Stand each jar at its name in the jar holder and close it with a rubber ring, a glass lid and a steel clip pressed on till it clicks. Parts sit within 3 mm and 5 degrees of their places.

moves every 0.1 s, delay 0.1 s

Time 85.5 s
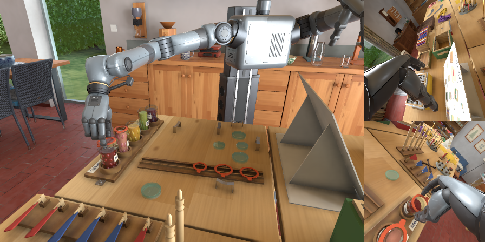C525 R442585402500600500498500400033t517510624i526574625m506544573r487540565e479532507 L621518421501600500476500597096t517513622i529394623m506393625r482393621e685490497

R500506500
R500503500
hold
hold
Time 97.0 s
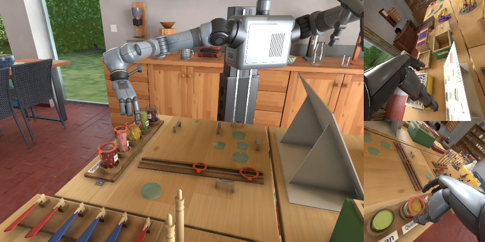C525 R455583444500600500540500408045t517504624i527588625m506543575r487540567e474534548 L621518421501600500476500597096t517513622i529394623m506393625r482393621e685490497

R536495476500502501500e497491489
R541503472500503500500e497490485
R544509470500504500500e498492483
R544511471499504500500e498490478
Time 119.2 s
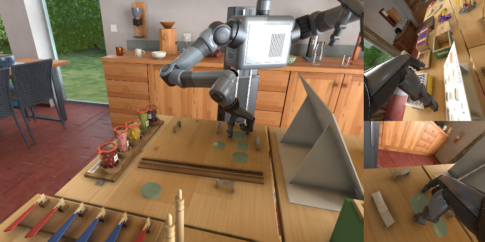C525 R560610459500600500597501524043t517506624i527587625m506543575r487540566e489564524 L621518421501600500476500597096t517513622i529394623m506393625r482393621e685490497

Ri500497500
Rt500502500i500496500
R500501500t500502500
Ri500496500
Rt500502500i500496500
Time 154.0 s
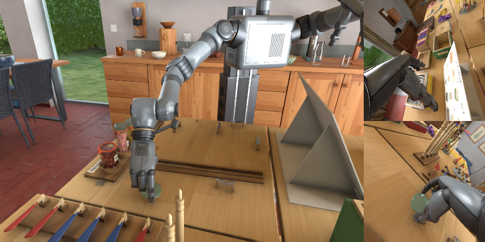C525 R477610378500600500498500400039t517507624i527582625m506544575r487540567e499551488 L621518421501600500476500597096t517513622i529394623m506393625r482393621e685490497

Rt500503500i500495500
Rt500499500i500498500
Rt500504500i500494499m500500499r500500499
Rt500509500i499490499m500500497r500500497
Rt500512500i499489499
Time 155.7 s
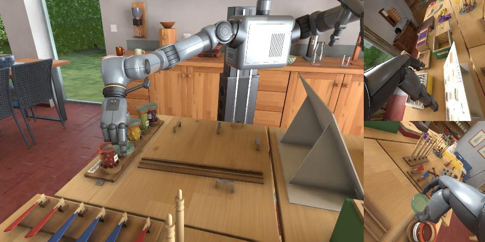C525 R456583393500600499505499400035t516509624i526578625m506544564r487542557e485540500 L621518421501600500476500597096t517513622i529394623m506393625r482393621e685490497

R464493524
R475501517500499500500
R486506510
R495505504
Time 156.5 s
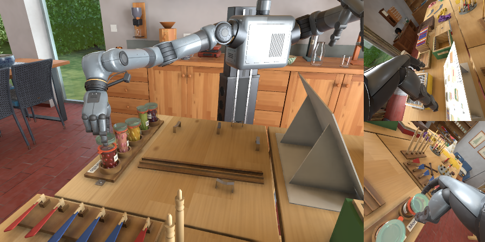C525 R442582403500600499507499400035t516510623i526578625m506545564r486542556e482537504 L621518421501600500475500597096t517513622i529394623m506393625r482393621e685490497

R500500500
hold
Rt503512499
hold
R501503499
R501506499
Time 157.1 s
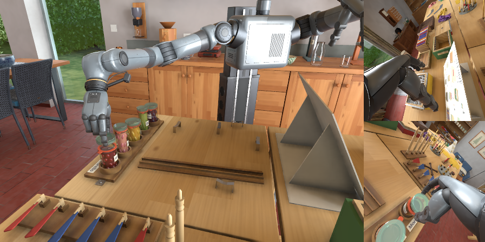C525 R442582403500600499507499400035t517509623i526578625m506545564r486542556e482537504 L621518421501600500476500597096t517513622i529394623m506393625r482393621e685490497

R501509499
R501511499
R500510500
R500506501
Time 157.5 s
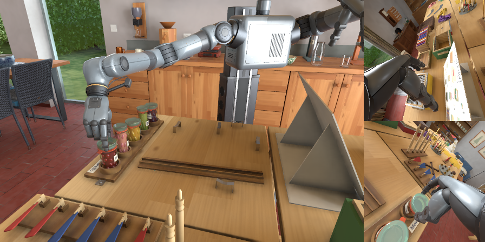C525 R442586402500600499507499400035t517509623i526578625m506545564r486542556e483539503 L621518421501600500476500597096t517513622i529394623m506393625r482393621e685490497

hold
hold
R500500500t501509500i499491499
Rt500503500i499497500
Rt500499500i500501500
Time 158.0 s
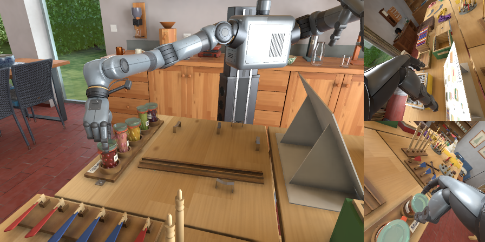C525 R442587402500600499507499400036t517509623i526578625m506545564r486542556e483540503 L621518421501600500476500597096t517513622i529394623m506393625r482393621e685490497

R500498500t500499500i500501500
R500492500501500500500t500499500i500502500
R503486499501499500500t500498500i500502500
R517484497500496500500t500495500i500507500m500500502r500499502e495493505
R533487493500493500500t500494500i501510500m500499505r500499505
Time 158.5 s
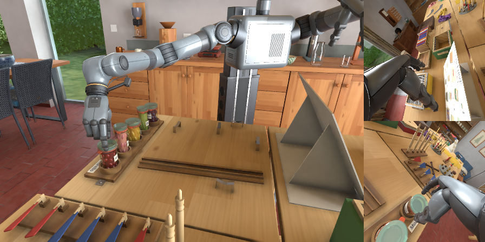C525 R442584402500600500507500400039t517507623i527580625m506545564r486542556e483538503 L621518421501600500476500597096t517513622i529394623m506393625r482393621e685490497

R544497491500490500500t500497500m500500506r500499505
R551506488500487500500m500500506r500499506
R553511487500484500500m500500506r500499505
R553511487500482499500r500499504
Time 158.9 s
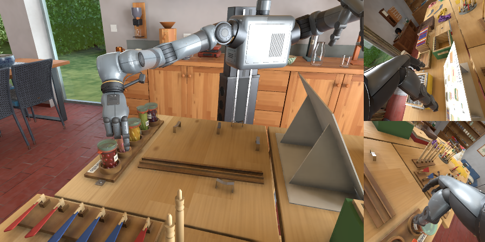C525 R460582398500600500522500402048t517502623i527590625m506544570r487541562e482539505 L621518421501600500476500597096t517513622i529394623m506393625r482393621e685490497

R553511488500481499500
R552511488500481500500m500500501r500500501
R552511488500481500500
R552511488500481499500
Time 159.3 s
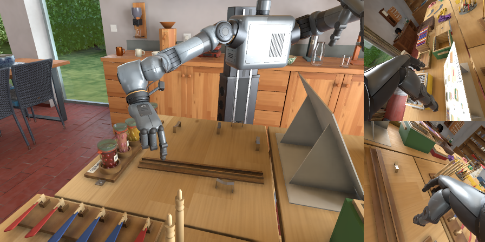C525 R483588392500600500548500412048t517502623i528590625m506544574r487540566e487544499 L621518421501600500476500597096t517513622i529394623m506393625r482393621e685490497

R552511488500481499500
R552511488500482500500
R553511487500483500500
R551511488500484500500
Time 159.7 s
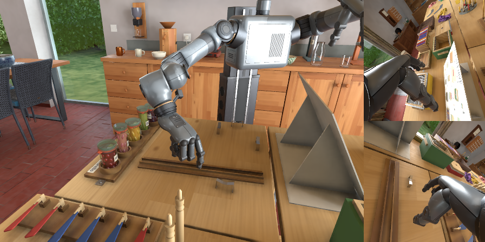C525 R505593387500600500570500429048t517502623i528590625m506544575r487540566e495547489 L621518421501600500476500597096t517513622i529394623m506393625r482393621e685490497

R548511489499486500500
R542511490499489500500
R530510493500493499500
R518509496
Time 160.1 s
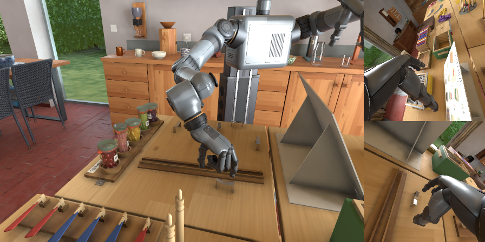C525 R526598381500600500584500445048t517502623i528590625m506544575r487540566e506549480 L621518421501600500475500597096t517513622i529394623m506393625r482393621e685490497

R507505498500499500500
R502502500
hold
hold
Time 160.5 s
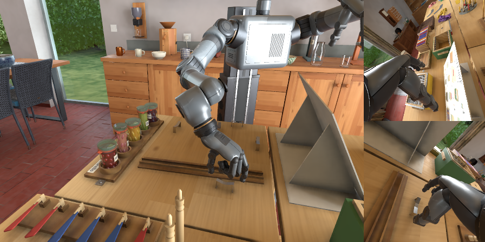C525 R531600380500600500585500448048t517502623i528590625m506544575r487540566e510549478 L621518421501600500476500597096t517513622i529394623m506393625r482393621e685490497

hold
hold
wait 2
R499505500t500506500i500495500
R499510500
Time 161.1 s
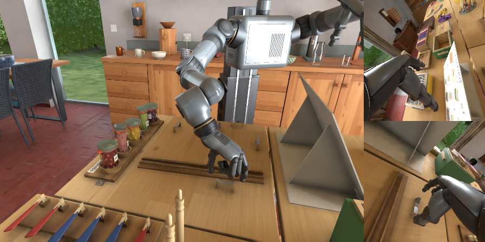C525 R531600380500600500585500448048t517502623i527590625m506544575r487540566e509549478 L621518421501600500476500597096t517513622i529394623m506393625r482393621e685490497

R500514500t500505500i500495500
R500515500t500504500i500495500
R501513500t500504500i500495500
R500509500i500495500
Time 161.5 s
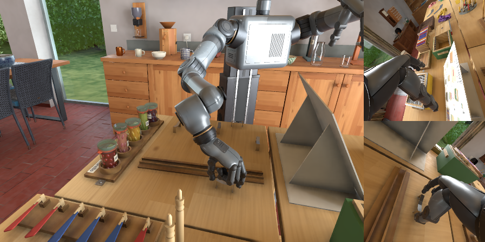C525 R531607380500600500585500448038t517509623i527583625m506544575r487540566e511551478 L621518421501600500476500597096t517513622i529394623m506393625r482393621e685490497

R500504500499499500500t500503500i500495500
Rt500503500i500495500
R500500501500500500500t500503500i500495500
Rt500499500i500498500
Rt501516498i499484497m500500499r500500499
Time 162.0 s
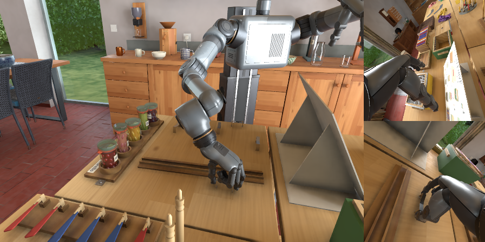C525 R531608380500600500586500449031t517512623i526577625m506544575r487540566e512551478 L621518421501600500476500597096t517513622i529394623m506393625r482393621e685490497

Rt502534492i497468489m500500497r500500497
Rt504547484i496458481
Rt506546485m500500497r500500497
Rt510547483i496456479m500500497r500500497
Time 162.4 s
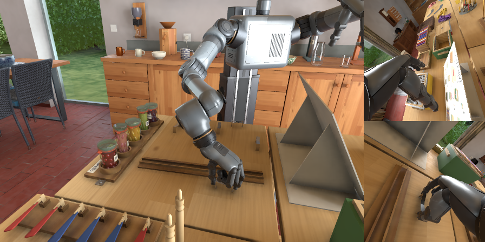C525 R531608380500600500586500448027t511516623i526574624m506544572r487540564e512551478 L621518421501600500476500597096t517513622i529394623m506393625r482393621e685490497

R500498500m500500497r500500497
R500494500t513546483m500500497r500500497
R498488501
R488482507500501500500t513546483m500500497r500501497
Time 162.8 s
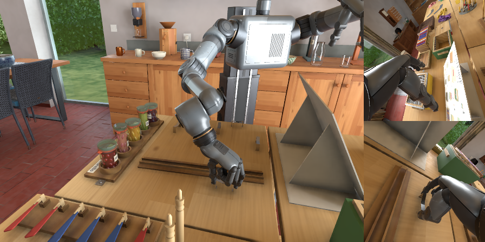C525 R531607380500600500586500448026t511517623i526574625m506544568r487540560e512551478 L621518421501600500476500597096t517513622i529394623m506393625r482393621e685490497

R476478513500502500500e475494515
R465477518500503500500m500500497e469492520
R459478521500503499500r500501499
R457480523501503499500
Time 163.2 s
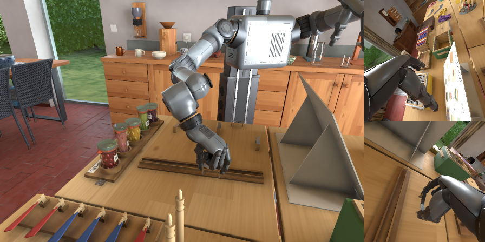C525 R519597386500600499584500446027t513516623i526574625m506544565r487541557e502549484 L621518421501600500476500597096t517513622i529394623m506393625r482393621e685490497

R457480522501504500500
R456480522500504500500
R456480523500504500500t512547482i496455478m500501499r500501499
R456480523501505500500
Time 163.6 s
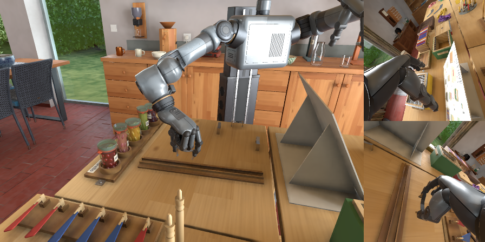C525 R500588396500600499581499441027t513516623i526574625m506544564r487542557e491545494 L621518421500600500476500597096t517513622i529394623m506393625r482393621e685490497

R456480523501505500500
R456480522500504500500
R457480522500504500500
R456480522501505500500
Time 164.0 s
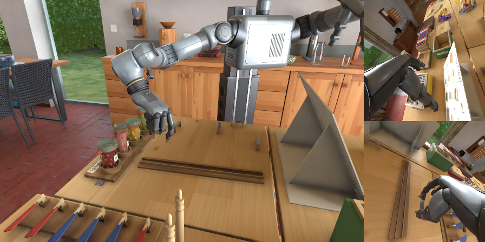C525 R481580406500600499576499435027t515516623i526575625m506545563r486543556e483540504 L621518421501600500476500597096t517513622i529394623m506393625r482393621e685490497

R456481523501504500500
R455483523500504500500
R455486523500504500500
R458493522501503500500t511547482
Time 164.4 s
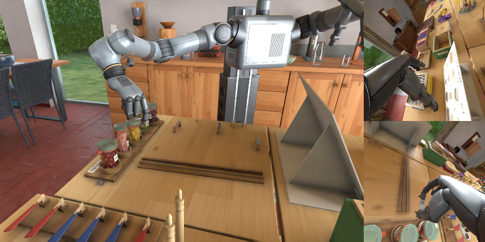C525 R462572416501600499572499431027t515516623i526575625m506545563r486543556e479535510 L621518421500600500476500597096t517513622i529394623m506393625r482393621e685490497

R464501518501502501500
R476508512501502501500
R489512505
R497509502
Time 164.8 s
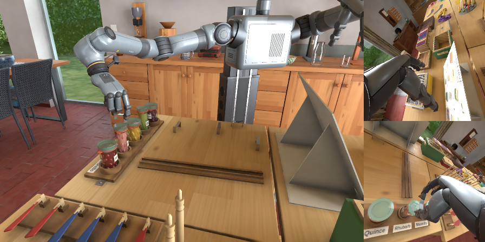C525 R449573423501600500570499428028t518516623i526575625m506545563r486543556e478533511 L621518421501600500476500597096t517513622i529394623m506393625r482393621e685490497

hold
hold
hold
hold
hold
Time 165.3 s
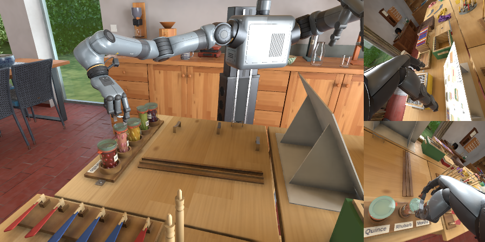C525 R448574424500600500570500428028t518516623i526575625m506545563r486543556e478533511 L621518421501600500476500597096t517513622i529394623m506393625r482393621e685490497

R500504499
R500509498499500500500
R500513499
R500514500
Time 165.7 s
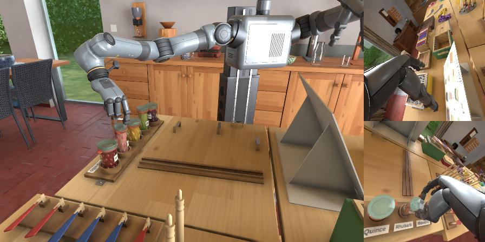C525 R448577423500600499570499428028t518516623i526575625m506545563r486543556e478534511 L621518421501600500476500597096t517513622i529394623m506393625r482393621e685490497

R500512500
R500508500e500500500
R500504500
hold
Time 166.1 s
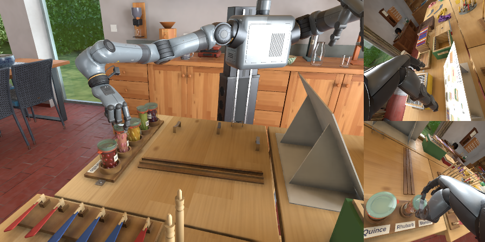C525 R448582423500600499570499428028t518516623i526575624m506545563r486543556e479536511 L621518421501600500476500597096t517513622i529394623m506393625r482393621e685490497

hold
R500501500
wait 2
R500504500
R500507501
R500510501
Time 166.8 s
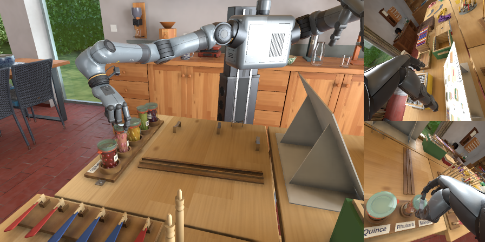C525 R448582423500600499570499428028t518516623i526575624m506545563r486543556e479536510 L621518421501600500476500597096t517513622i529394623m506393625r482393621e685490497

R500512500t507547482
R499514500
R499516499
R499517499t505547482i496455479
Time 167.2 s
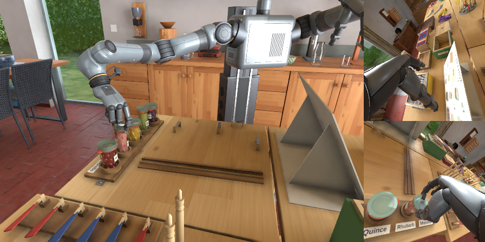C525 R448582423500600498570499428028t517516623i526575624m506545563r486543556e479536510 L621518422500600500476501597096t517513622i529394623m506393625r482393621e685490497

R498518500
R498518500
hold
hold
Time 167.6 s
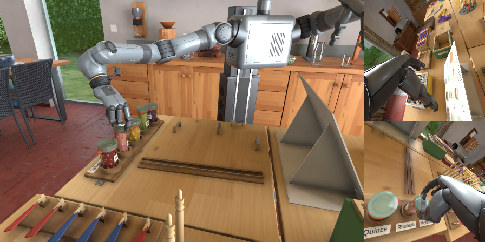C525 R449582424500600498569499428027t512517623i526575624m506545563r486543556e479536510 L621518422500600499476501597096t517513622i529394623m506393625r482393621e685490497

R499511499
R499505499
R499500499
R500496499
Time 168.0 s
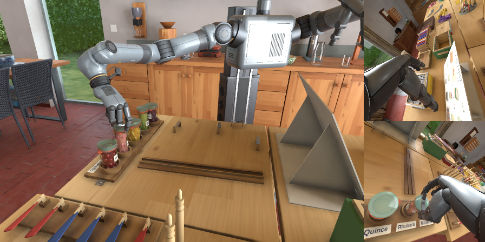C525 R449582424500600499569499428027t511517623i526575624m506545563r486543556e479536511 L621518421500600500476500597096t517513622i529394623m506393625r482393621e685490497

R501495500
hold
hold
hold
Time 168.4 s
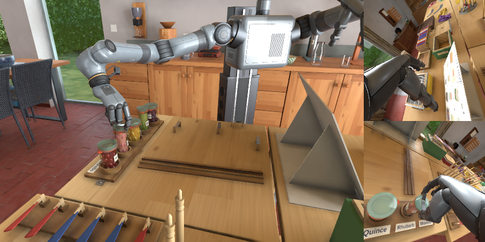C525 R449581423500600499570499428026t510517623i526575624m506545563r486543556e479536511 L621518421501600500475500597096t517513622i529394623m506393625r482393621e685490497

hold
hold
hold
hold
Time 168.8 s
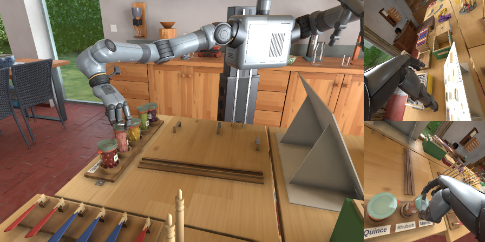C525 R449581423500600499570499428026t510517623i526575624m506545563r486543556e479536511 L621518421501600500475500597096t517513622i529394623m506393625r482393621e685490497

R501500502t506524495i498475493
R501501504t501500500i500499500
Rt500499500i500501500
Rt500499500i500502500
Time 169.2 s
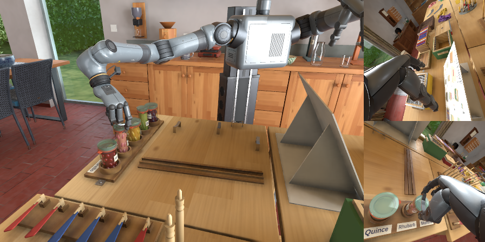C525 R449582424500600499570499428029t510515623i526576624m506545563r486543556e478536513 L621518421501600500476500597096t517513622i529394623m506393625r482393621e685490497

Rt500499500i500501500
Rt500499500i500502500
R500493501t503492500i501508500m500499504r500499504
R502486502500499500500t505489500i501514500m500498507r500497506
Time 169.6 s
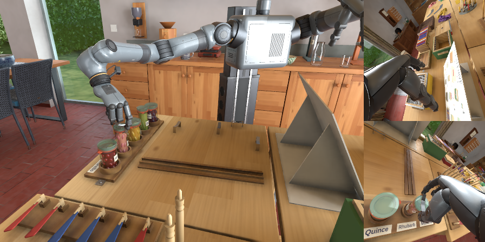C525 R449581424500600499570499428032t510513623i526579625m506545563r486543556e478536513 L621518421501600500476500597096t517513622i529394623m506393625r482393621e685490497

R514486508500495500500t505486500i501517500m500498507r500497507
R527490515500490500500t504488500i501513500m500500506r500499506
R535498520501485500500t503493500i501505500m500501505r500500504e495505523
R537505521501481499500i500499500e497505519
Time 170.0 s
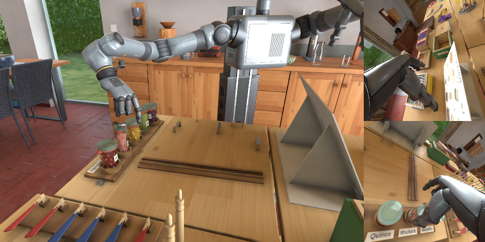C525 R456576428500600499577500436056t515497623i528597625m506543572r487540564e477536518 L621518421501600500476500597096t517513622i529394623m506393625r482393621e685490497

R536509519500480499500i500498500r500500502
R533508517500481499500t500500501
R531507517501481499500
R530507517501480500500
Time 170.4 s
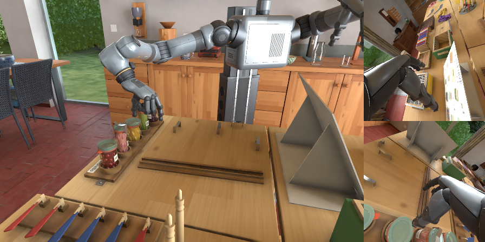C525 R471579436500600499592500460057t517496623i528596625m506544574r487540567e476539525 L621518421501600500476500597096t517513622i529394623m506393625r482393621e685490497

R529507516500480500500
R528506515500480499500
R527506515500481499500
R527506515501481500500e500500502
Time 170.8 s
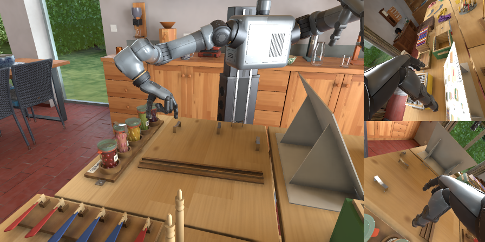C525 R484582443500600499599500489057t517496624i528596625m506544574r487540567e476541528 L621518421501600500476500597096t517513622i529394623m506393625r482393621e685490497

R527506515501480500500e499497500
R527506514500480500500
R526506514500481499500
R526505515501481499500
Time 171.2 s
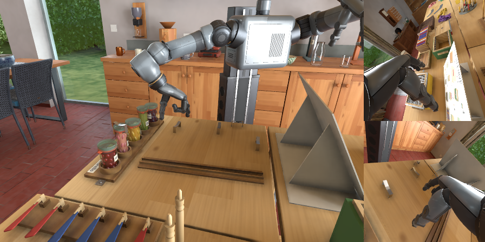C525 R496585449500600499598501518057t517496624i528596625m506544574r487540567e476541528 L621518421501600500476500597096t517513622i529394623m506393625r482393621e685490497

R526505515500481500500e497489498
R526506514500481500500e496485497
R526506515501481500500e498491496
R527506515500481500500
